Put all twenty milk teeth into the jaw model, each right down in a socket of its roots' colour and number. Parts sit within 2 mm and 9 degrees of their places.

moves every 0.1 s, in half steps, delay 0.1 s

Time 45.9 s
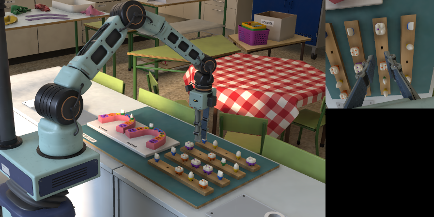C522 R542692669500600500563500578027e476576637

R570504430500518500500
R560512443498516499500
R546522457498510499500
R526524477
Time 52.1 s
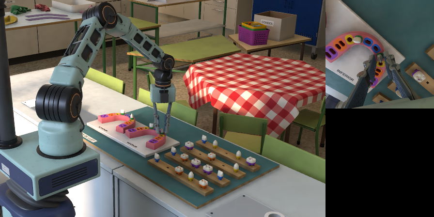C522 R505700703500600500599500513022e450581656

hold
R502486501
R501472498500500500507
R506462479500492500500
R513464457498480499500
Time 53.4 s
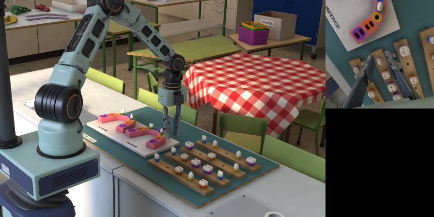C522 R515693674500600500582500557029e457566640

R509522472499484502500
R504520485
R501512496
hold
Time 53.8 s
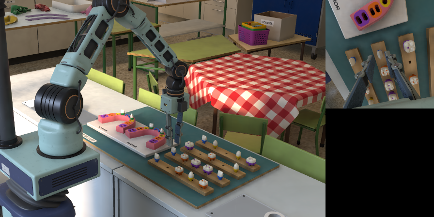C522 R516697668500600500576500565029e461566638

hold
hold
R500516500500498500500
R500532500
R500534500e506518515
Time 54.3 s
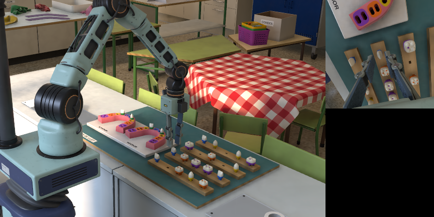C522 R517698668500600500576500565029e462567638

R500524500
R500514500
R500508500500500500480
R499504502
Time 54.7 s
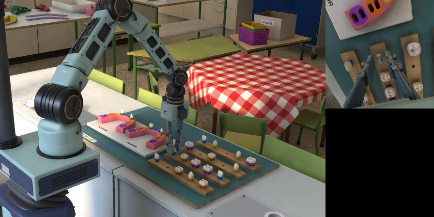C522 R517704668500600500575501566029e464570641

R499504502
R500502500
hold
hold
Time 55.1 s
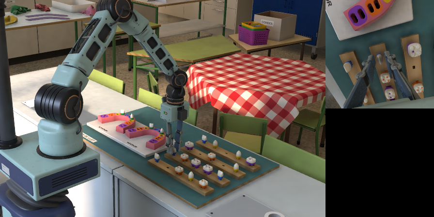C522 R517705669500600500575501566022e464571641

hold
hold
hold
R500482500
R499462502
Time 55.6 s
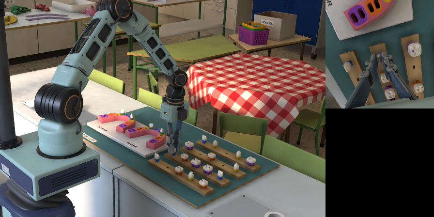C522 R517705668500600500575501566013e464571641

R495434509500498500500
R488416521500496500500
R472428549500496500500
R455456574500494500500
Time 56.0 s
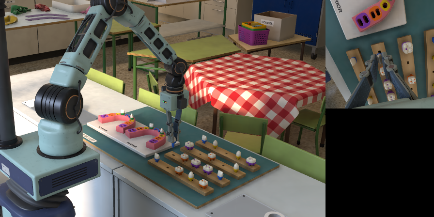C522 R516692671500600500574500567013e459564637

R446482590498492499500e461510531
R442494594500494500500e465520539
R441502596502494501500e471524541
R442502597502492501500
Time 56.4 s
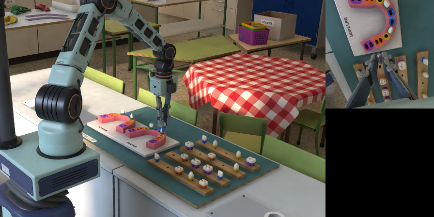C522 R506686686500600499571500570013e451565642

R442502597500492500500
R442502594500494500500
R442500594503494500500
R443500593503494500500
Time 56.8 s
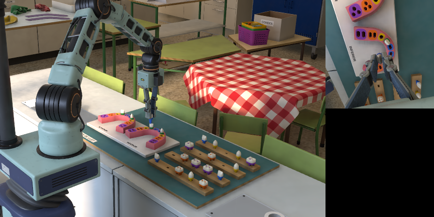C522 R492686710500600499567501574013e445572651

R442500594502492501500e478548541
R444502596502492501500
R444502596502494501500
R443502593503494500500
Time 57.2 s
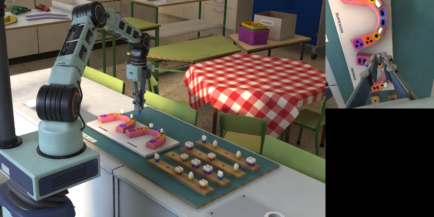C522 R480686730500600499563501577013e441582659

R452504579503494500500
R460506565
R476510544
R487512523
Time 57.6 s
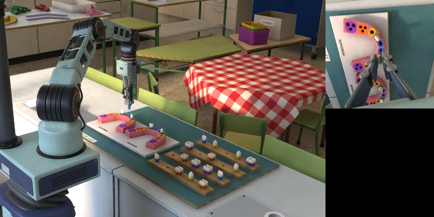C522 R469686747500600499561500580013e440597667

R495508509
hold
hold
hold
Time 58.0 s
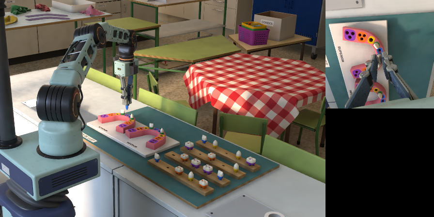C522 R467688750500600500561500580013e440601669

R500506500500498500500
R501516498
R501526498
R500532500
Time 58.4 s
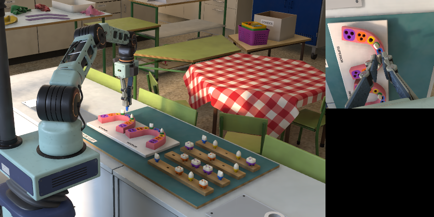C522 R467690750500600500560500580013e440602669

R500530500
R500526500
R500524500
R500524500
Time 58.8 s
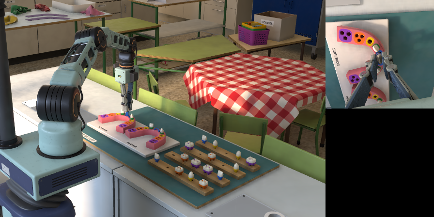C522 R467697750500600500560500580013e440604670

R500518500
R500512500
R500506500
hold
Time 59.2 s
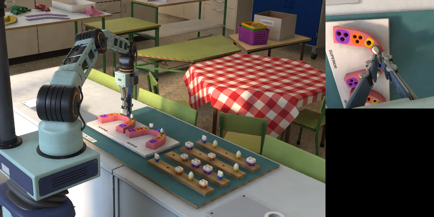C522 R467700750500600500560500580013e440606670

hold
R500502500500500500510
hold
hold
hold
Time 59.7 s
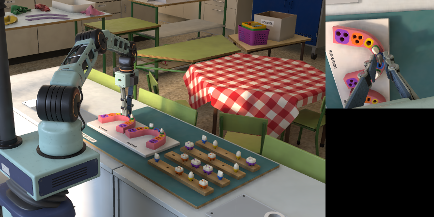C522 R468700750500600500560500580023e440607670

hold
hold
R500482500
R502464494500500500505
R512456469500502500500
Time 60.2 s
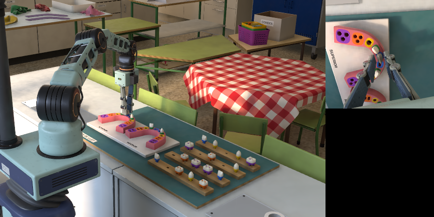C522 R468698750500600500560500580023e440606670

R523460437e486414469
R531472410498504499500
R536488399498508499500
R538498393497508500500
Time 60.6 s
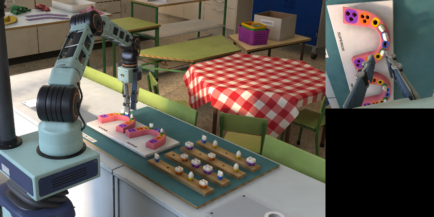C522 R472691738500600500561500579028e438589664

R538500393499508502500
R538500393499508502500
R536500394497506500500e507450458
R538500393498506499500
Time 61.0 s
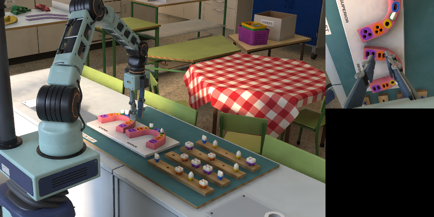C522 R481691712499600501566500575028e440573653

R536500394498508499500
R536498394497508500500
R537500394497506500500
R536500394497506500500e515470458
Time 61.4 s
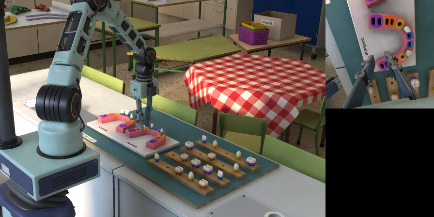C522 R489691689500600501570500571028e443563642

R536498394497508500500e515474461
R537500397497508500500e518476461
R536504399498506499500e521480463
R529516414498506499500e524490476
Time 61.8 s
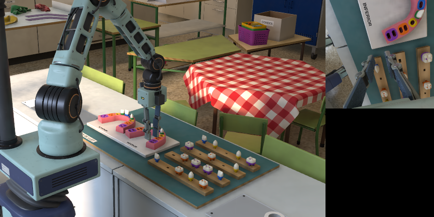C522 R496691666500600500574500567028e448557633

R522526436e526502490
R513530464499502502500e520510503
R505524484e514512508
R502514497e507508508
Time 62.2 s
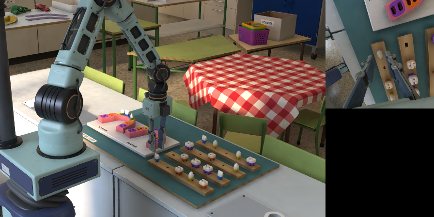C522 R500696655500600500576500566028e453557629

Re502502504
hold
hold
R499516502
R499532502
